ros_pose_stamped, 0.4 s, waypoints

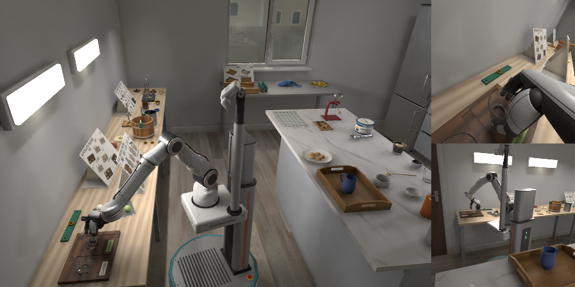R 719 66 97, 39 3 -92, 11 -99 1, 66, tips 21 22 176, 29 110 178, 5 108 177, -18 105 173, -38 122 156. Base. Camera 552 1334 1242, -34 -82 -47, -93 37 1
pose: {position: {x: 0.7188, y: 0.0663, z: 0.0974}, orientation: {x: -0.978, y: -0.053, z: -0.201, w: 0.007}}
gripper: {position: 0.0664}
thumb: {thumb_x: 0.0210, thumb_y: 0.0217, thumb_z: 0.1762}
index: {index_x: 0.0295, index_y: 0.1105, index_z: 0.1779}
middle: {middle_x: 0.0052, middle_y: 0.1083, middle_z: 0.1775}
ring: {ring_x: -0.0180, ring_y: 0.1045, ring_z: 0.1729}
little: {little_x: -0.0380, little_y: 0.1224, little_z: 0.1562}
base: {forward: 0.0000, left: 0.0000, turn_left: 0.000}

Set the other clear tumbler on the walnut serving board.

pose: {position: {x: 0.7183, y: 0.0644, z: 0.0973}, orientation: {x: -0.978, y: -0.053, z: -0.201, w: 0.007}}
gripper: {position: 0.0514}
thumb: {thumb_x: 0.0216, thumb_y: 0.0346, thumb_z: 0.1746}
index: {index_x: 0.0295, index_y: 0.1026, index_z: 0.1770}
middle: {middle_x: 0.0055, middle_y: 0.1030, middle_z: 0.1765}
ring: {ring_x: -0.0182, ring_y: 0.1043, ring_z: 0.1729}
little: {little_x: -0.0389, little_y: 0.1278, little_z: 0.1541}
